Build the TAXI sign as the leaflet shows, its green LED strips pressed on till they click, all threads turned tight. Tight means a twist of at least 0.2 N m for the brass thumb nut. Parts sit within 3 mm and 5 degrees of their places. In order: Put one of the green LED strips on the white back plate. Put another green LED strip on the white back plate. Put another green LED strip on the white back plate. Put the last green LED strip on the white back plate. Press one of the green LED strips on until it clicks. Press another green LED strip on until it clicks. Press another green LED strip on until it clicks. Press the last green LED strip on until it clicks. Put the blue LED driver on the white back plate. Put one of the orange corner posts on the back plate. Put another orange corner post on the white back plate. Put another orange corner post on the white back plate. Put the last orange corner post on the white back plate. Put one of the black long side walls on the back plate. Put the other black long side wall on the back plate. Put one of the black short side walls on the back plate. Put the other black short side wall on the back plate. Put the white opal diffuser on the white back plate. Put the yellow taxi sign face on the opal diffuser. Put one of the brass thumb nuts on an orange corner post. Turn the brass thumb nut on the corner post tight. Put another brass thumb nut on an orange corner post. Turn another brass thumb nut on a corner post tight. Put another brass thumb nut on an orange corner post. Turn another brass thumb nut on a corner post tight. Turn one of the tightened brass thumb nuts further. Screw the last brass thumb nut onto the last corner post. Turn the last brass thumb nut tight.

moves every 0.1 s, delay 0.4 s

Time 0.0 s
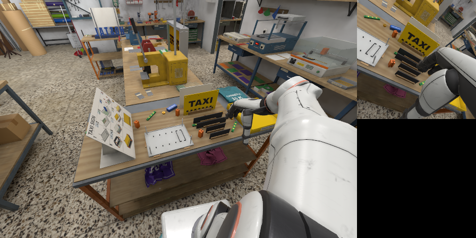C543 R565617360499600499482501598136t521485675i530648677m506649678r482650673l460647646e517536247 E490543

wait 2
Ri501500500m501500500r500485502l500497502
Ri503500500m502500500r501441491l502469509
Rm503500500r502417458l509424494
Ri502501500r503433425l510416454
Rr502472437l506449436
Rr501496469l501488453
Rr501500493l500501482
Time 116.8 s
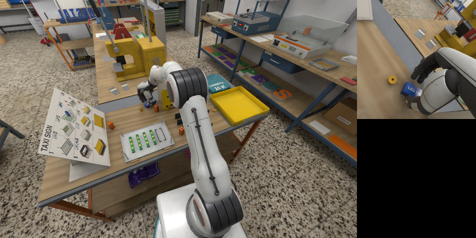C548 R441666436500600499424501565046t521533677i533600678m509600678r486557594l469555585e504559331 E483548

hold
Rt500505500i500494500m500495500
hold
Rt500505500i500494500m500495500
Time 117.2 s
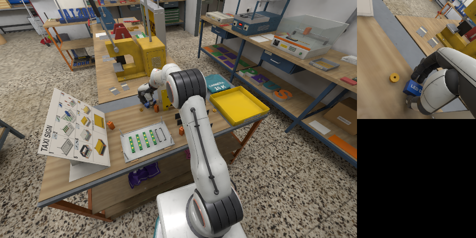C548 R441669436500600499424500565046t521533677i533600678m509600678r486557594l469555585e504560332 E483548

Rt500504500i500494500m500495500
Rt500504500i500494500m500495500
Rt500499500i500497500m500495500
Rt500501500m500499500
Rt501511497i499494498m500497498r500500498l501500498
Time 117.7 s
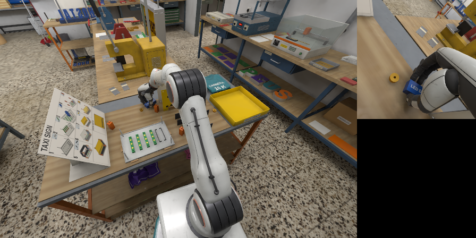C548 R441669436500600499424500565035t521538677i533593678m509595678r486557594l469555585e504560332 E483548

Rt502521495i499490497m500493497r500500496l501501496
Rt502527492i498487496m500489496r500500496
Rr500500496l501501496
Ri498486496m499489496r500500496l501501496
Rt503525493r500500496
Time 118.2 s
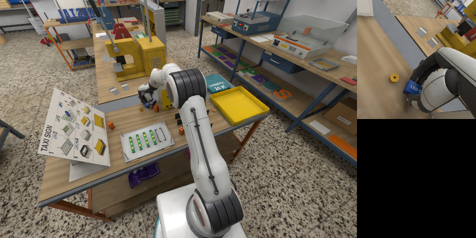C548 R441669436500600499424500565031t521539677i534590678m509591678r486557594l470555585e504560332 E483548

Rr500501496l500501497
Rr500501496l500501497
R501492499500499500500
R501480499500496500500r499501496l500501497
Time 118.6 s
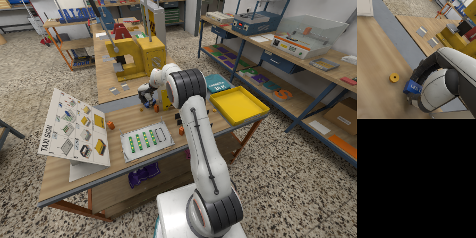C548 R441669436500600499424500565028t521541676i534590678m509591678r486557588l470557579e504560332 E483548

R502466496500491500500
R504456491500487500500
R509457481500485500500r500502498l500501499
R514465469499483500500
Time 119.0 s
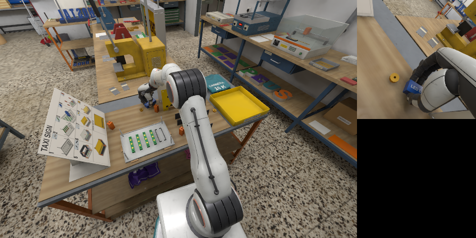C548 R441669436500600499424501565028t521540676i534590678m509590678r486558583l470558575e504559331 E483548

R518476460499483500500
R520483455499484500500
R521488453498485500500
R522490452498485500500
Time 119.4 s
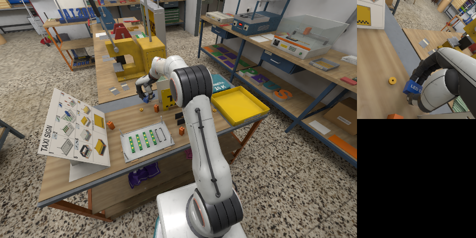C548 R443652432500600500413500550028t521540676i534590678m509590678r486559580l469559573e507554327 E483548

R521490452498485500500
R521490452498485500500
R521490452498484499500
R521490452498484499500
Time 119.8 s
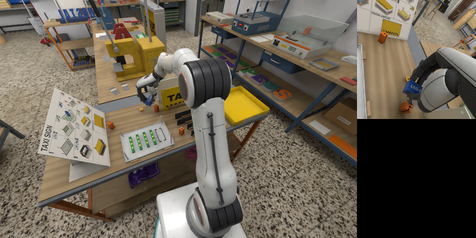C548 R451644414500600501404499528028t521540676i534590678m509590678r486560579l469560572e513544316 E483548

R521490452498484499500
R521491452497485499500
R519497456497485499500
R516507463498486500500
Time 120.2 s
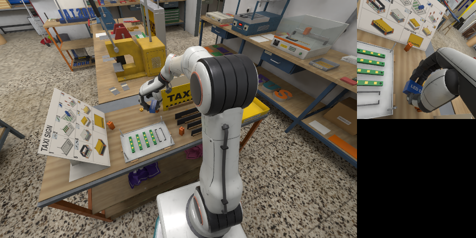C548 R460640393499600501400499505028t521540676i534590678m509590678r486560579l469560572e519537303 E483548

R512517474498488500500
R508524484498491499500
R504529491498493499500
R502529496498494499500
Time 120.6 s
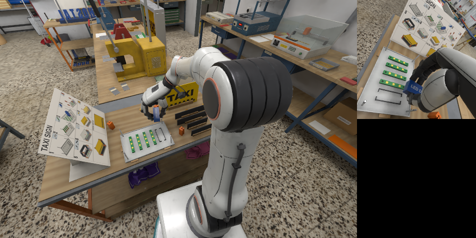C548 R469637374499600501402499482028t521540676i534590678m509590678r486560579l469560572e522533291 E483548

R501529498499495500500
R501529499500495500500
R501527499500496500500
R501523499500497500500
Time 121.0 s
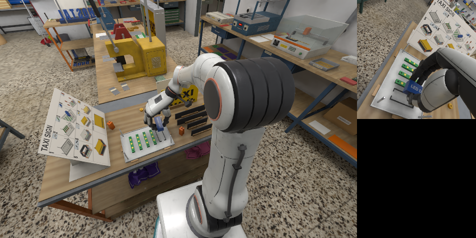C548 R472646366499600499405499468028t521540676i534590678m509590678r486560579l469560572e522534293 E483548

R501516499501498500500
hold
hold
hold
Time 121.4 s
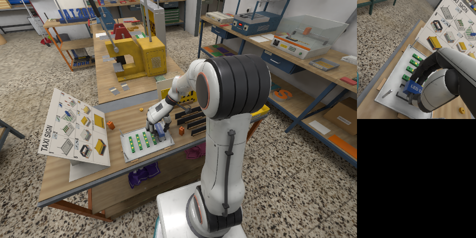C548 R472659365499600498408499461028t521540676i534590678m509590678r486560579l469560572e520536301 E483548

hold
R501503499499500502500
R501507499499500503500
R501508500
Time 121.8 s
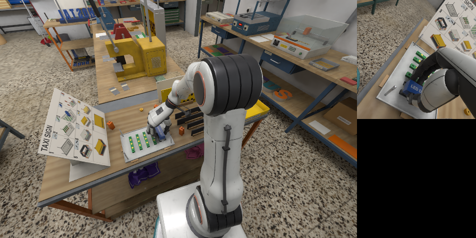C548 R472664365500600499409499459028t521540676i534590678m509590678r486560579l469560572e520537304 E483548

R500506499
R500503499
hold
hold
